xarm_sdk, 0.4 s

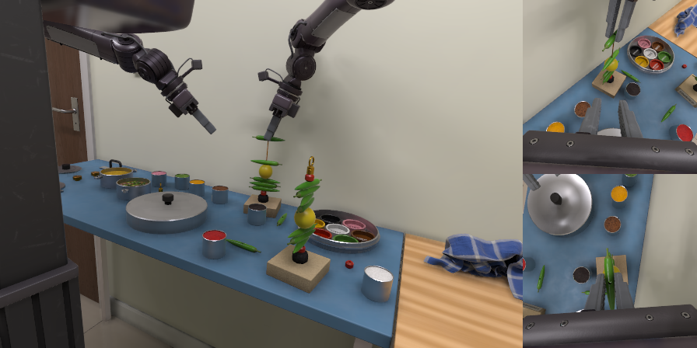R 514 -9 1053, -14 31 -94, 92 39 0, 13. L 385 101 1068, 53 -45 -72, -65 -76 0, 25. Base. Camera -233 -510 1188, 79 55 -27, 59 -81 7
right.set_servo_cartesian([513.9, -8.9, 1053.2, -179.8, -20.0, 113.0])
right.set_gripper_position(100)
left.set_servo_cartesian([385.2, 101.4, 1068.3, -179.6, -44.1, -40.5])
left.set_gripper_position(192)
base.move(0.0, 0.0, 0.0)

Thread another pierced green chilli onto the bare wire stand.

right.set_servo_cartesian([513.9, -8.8, 1014.5, -179.8, -20.0, 113.0])
right.set_gripper_position(81)
left.set_servo_cartesian([385.1, 101.3, 1068.4, -179.5, -44.0, -40.6])
base.move(0.1, 0.0, 0.0)
